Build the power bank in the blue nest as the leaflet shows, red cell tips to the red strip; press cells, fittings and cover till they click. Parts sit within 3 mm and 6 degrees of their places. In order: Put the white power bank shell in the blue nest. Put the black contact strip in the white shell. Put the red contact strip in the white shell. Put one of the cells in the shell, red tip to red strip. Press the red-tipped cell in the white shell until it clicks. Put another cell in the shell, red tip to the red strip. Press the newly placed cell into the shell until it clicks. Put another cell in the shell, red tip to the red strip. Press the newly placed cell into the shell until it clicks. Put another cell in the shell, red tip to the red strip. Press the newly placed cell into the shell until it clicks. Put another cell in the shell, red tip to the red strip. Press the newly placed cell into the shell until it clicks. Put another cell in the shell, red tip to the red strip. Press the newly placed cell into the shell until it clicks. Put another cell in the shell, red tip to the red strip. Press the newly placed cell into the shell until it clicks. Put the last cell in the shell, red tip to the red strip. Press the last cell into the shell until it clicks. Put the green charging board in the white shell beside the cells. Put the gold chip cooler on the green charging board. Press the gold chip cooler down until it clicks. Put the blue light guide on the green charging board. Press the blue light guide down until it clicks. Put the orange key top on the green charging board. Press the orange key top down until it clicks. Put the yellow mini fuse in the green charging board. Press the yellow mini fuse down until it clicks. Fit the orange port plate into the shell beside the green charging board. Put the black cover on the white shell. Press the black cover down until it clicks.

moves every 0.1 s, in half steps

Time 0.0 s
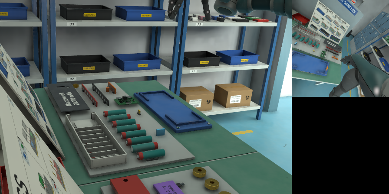C520 R540533538499600500401499486096t515488623i521606624m504606625r487607622l472604602e586525610

R502498498
B502497505
B509490519
B518481537
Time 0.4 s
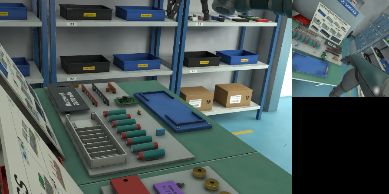C520 R538532536499600500401499483096t515488623i521606624m504606625r487607622l472604602e583525610

B526473554
R496504500 B531469563
B533467566
B531470562
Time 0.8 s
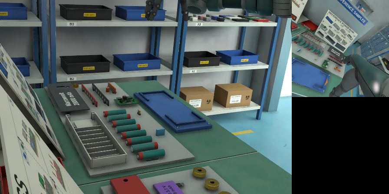C520 R520533523500600500406500466096t515488623i521606624m504606625r487607622l472604602e554525604

B525475552
B517483537
B508491518
hold
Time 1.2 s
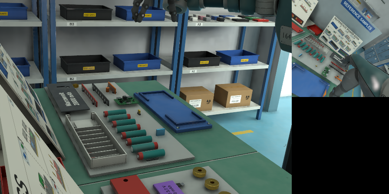C520 R512533514499600500410500457096t515488623i521606624m504606625r487607622l472604602e535524597

hold
hold
hold
hold
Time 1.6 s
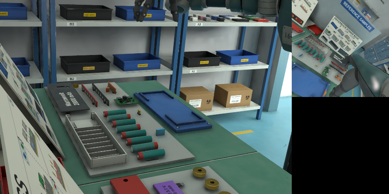C520 R513533515499600500409499458096t515488623i521606624m504606625r487607622l472604602e536525597

hold
hold
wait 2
Ri501500500r500495501
Rm501500500r500472499l501485506
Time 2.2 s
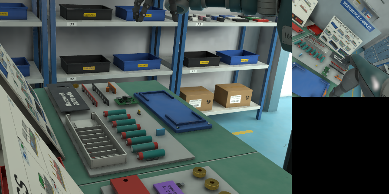C520 R513533515499600500409499457096t515488623i521606624m504606625r487606622l472604602e536525598

Ri502500500m502500500r501440477l505454502
Rr502442452l507437477
Rr505468448l506454454
Rr502494469l504483458
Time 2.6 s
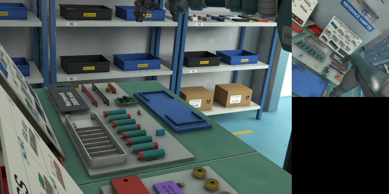C520 R513533515499600500409499458096t515488623i523605624m506606625r490541586l477545593e536525598

Rr500500490l500500480
Rr500500498l500502495
R500504494t500504501i500497501m500496500r500500499l501501498
R493512480t500506502i500494502m500497501r500500498l501500498
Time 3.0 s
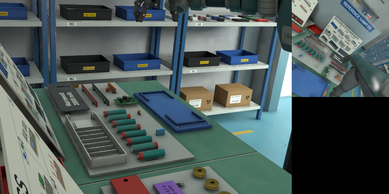C520 R513533514499600500409499458096t515489623i523605624m506605625r490540567l478539561e536525597

R484524459t500501500i500497501m500499500r500500499
R472540436t500501500m500499500
R465550422t500499500
R463554416
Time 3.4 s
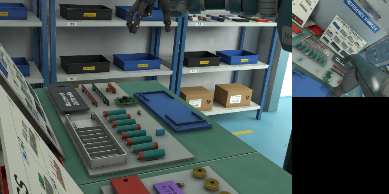C520 R507540503500600500410500457096t515491624i523602626m506603626r490540566l479539560e532529588

R463554416
R463554416
R463554418
R463554418
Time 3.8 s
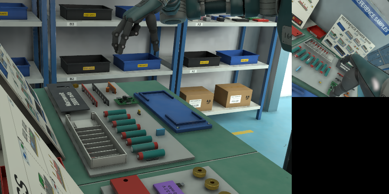C520 R500550488500600500410500457096t515491624i523602626m506603626r490540566l479539560e529534573

R463554416
R463554416e498512426
R463554416
R461552418
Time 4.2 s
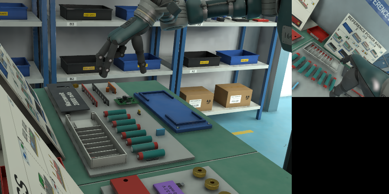C520 R490563468500600500410500457096t515491624i523602626m506603626r490540566l479539560e529537557

R463554416
R461554416
R463554418500502502500
R466556426
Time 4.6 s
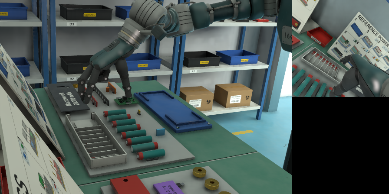C520 R482574451501600501409501458096t515491624i523602626m506603626r490540566l479539560e532539539

R472556440
R484554463498500502500
R495544484
R498526498
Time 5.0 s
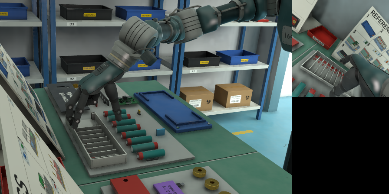C520 R477585442500600501409501458096t515491624i523602626m506603626r490540566l479539560e536541528

R502512500
hold
R504502500
hold
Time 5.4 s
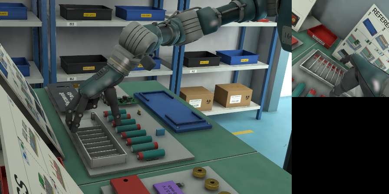C520 R477587442500600500409500458096t515491624i523602626m506603626r490540566l479539560e536542528

hold
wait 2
R504496500
R506496500
hold
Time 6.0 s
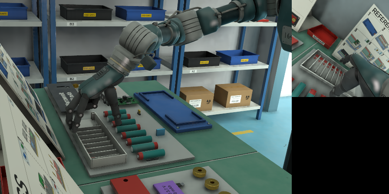C520 R477587442500600500409500458096t515491624i523602626m506603626r490540566l479539560e536542528

hold
hold
R496502496
R492508494498502502500
R494514494
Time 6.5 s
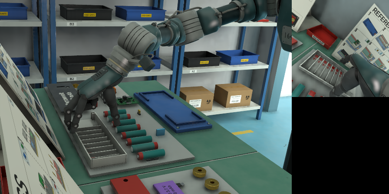C520 R476588441500600499409499458096t515491624i523602626m506603626r490540566l479539560e537542527

R500520500
R502520500
R504520500t500503501i500498500m500498500
R504516500t500509501i500492500m500492500
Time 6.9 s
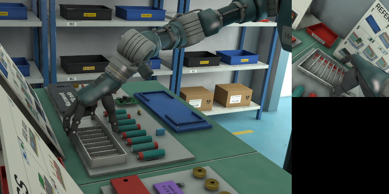C520 R476592441499600499409499459095t515492624i523601626m506602626r490540566l479539560e538544526

R504510500t500512500i501489500m500489500
Ri501490500m501489500
Rt500497500i500502500m501501500
Rt500506502i499499501m500499500r500501499l500501499
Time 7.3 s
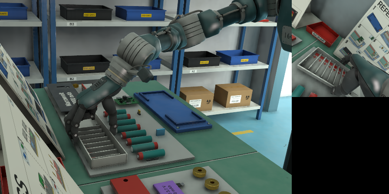C520 R476594441499600499409499459079t515499624i524593625m506593626r490540566l479539560e538544526

Rt500517502i499495501m500496500r500500497l501500497
Rt501521502i499490501m500491500l501500497
R502498500t501518501r500500497l501500497
R502490500t501518500i500489500m500489499r500500497l500500497
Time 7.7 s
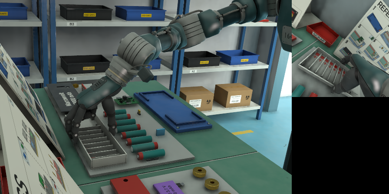C520 R476593441499600499409499459077t515501626i523593626m507594626r490540563l479539556e538544526

R502478500r500500497e494484500
R502462500t500518500r500500497l500500498
R506454506i499491501m499491500r500500497l500501498
R528454528
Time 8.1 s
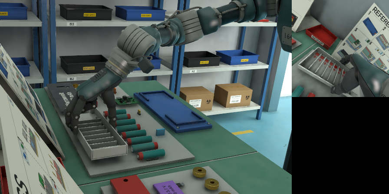C520 R476587441499600499409499459077t515501625i524592626m507593625r491540559l479540553e536541527

R549462555
R563476576498500502500r499501499l500501499
R569490584
R573498586500498502500e492518601
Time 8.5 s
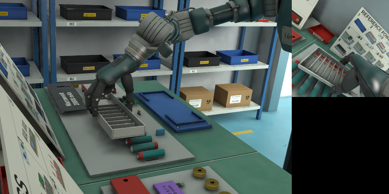C520 R487582455497600498409497459077t515501625i523593626m506593626r490540557l478541552e532545547

R573500582r500501499l500501499
R573500582
R573500584500500500500
R571498586500500502500r500502499
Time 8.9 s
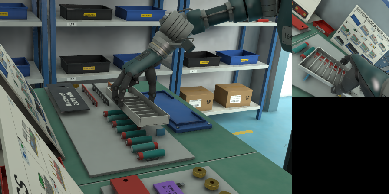C520 R502582473496600498409495458077t515501625i523593626m506593626r490541556l478542551e533548567

R573498586e515500585
R573500584502500502500e519498583
R571500582e523496583
R571502582500500502500e527494583
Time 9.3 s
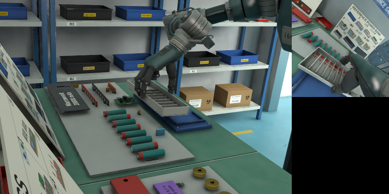C520 R516582491494600498409493458077t515501625i523593626m506593626r490543556l478542551e536549584

R565506576
R549520555
R530530530
R513528511
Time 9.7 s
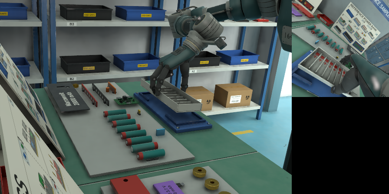C520 R526585502493600497409492458077t515501625i523593626m506593626r490543556l478542551e542549596

R504518504
R502508500
hold
hold
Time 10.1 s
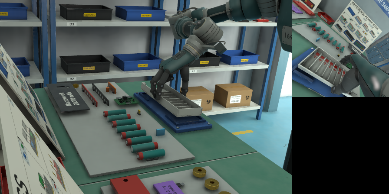C520 R527588503493600498409493458077t515501625i523593626m506593626r490543556l478542551e542550597

R506506498502500504500
R506514498502500506500
R506514498502500504500
R504508500
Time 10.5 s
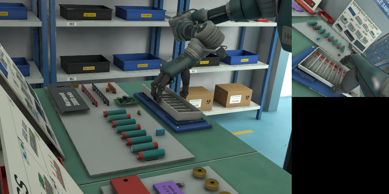C520 R527591503491600499410491458077t515501625i523593626m506593626r490543556l478542551e543551596

R506504496
R508502492
R506502494498500500500
R504504498
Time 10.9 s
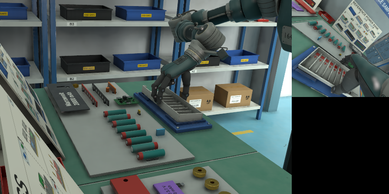C520 R527591503491600499409491458077t514501625i523593626m506593626r490543556l478542551e543552596

R508502502498500498500
R510500501
R506502502502500496500
R502504500504498492500
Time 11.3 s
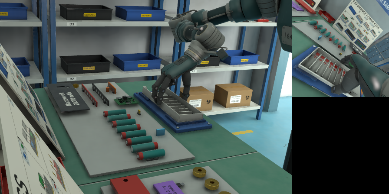C520 R528592503492600498409492459077t514502625i523594626m506594626r490543556l478542551e543552596

R500506498505498490500
R498508498504500492500
hold
hold
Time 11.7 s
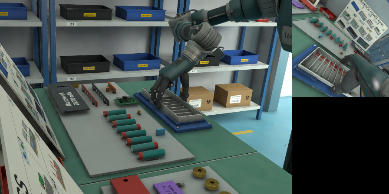C520 R527593503498600500409498458079t515500625i523593626m506594626r490543556l478542551e543552596

R502502500t500513501i500492501m501492500
Rt500504500i500497500m500497500
Rt500499500i500501500m500501500
Rt500499500i500502500
Rt500499500i500502500m500502500
Rt500498500i500502500m500502500
Ri500502500m500503500
Ri500502500m500504500r500499501l500499501
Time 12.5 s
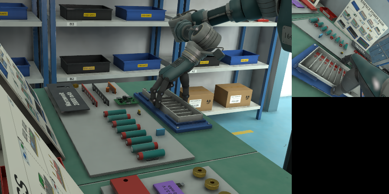C520 R528594503498600500409498458085t515497625i523597626m506597626r490543556l478542551e543552596

Rt500498500i500502500r500499502l500500503
Rt500497500i500502500m500502500r500498506l501498505
Rr500499504l500499503
R502490500r500497504l501498505
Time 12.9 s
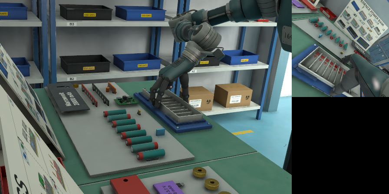C520 R528594503498600500409498458091t515494625i523600626m506600626r490541561l478540555e543552596

R502478500t500499500r500498503
R496466500r500499503
R484462503t500501500i501499500m500498500r500501503l500500502
R453470513t500507500i501493500m500493500l500500501e497468520
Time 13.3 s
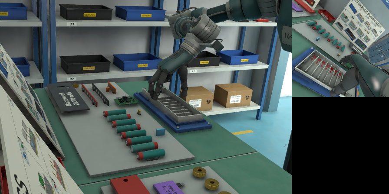C520 R525587504498600500409498458089t515495625i524599626m506599626r490540565l479539559e542549596

R421482523t500510500i500490500m500489500e502464530
R403492528t500509499i500490499m500489499
R400496530498500500500t500509499i500491499m500489499
R399496528498500500500t500510500i500489500m500488500
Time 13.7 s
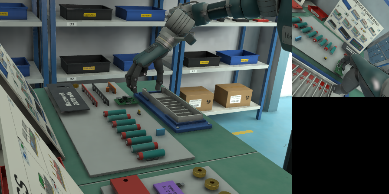C520 R507585509498600500409498458066t515506624i524586625m506586625r490540566l479539560e542543601

R400498530t500512500i500487500m500488500
R401500528t500511500i500488500m500488500
R402500530498500500500t500510500i500488500m500488500
R403498528t500510500i500488500m500488500
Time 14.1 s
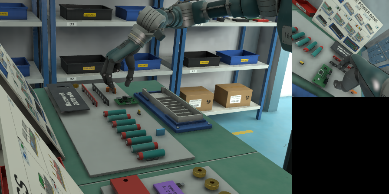C520 R483585515499600499409499458033t515520624i524569626m506568625r490540566l479539560e542541602

R411500527t500510500i500495500m500495500
R435512518t500510500i500495500m500495500
R461522512t501504499i500496499m500497499e496500492
R484520505t500501500i500498500m500498500
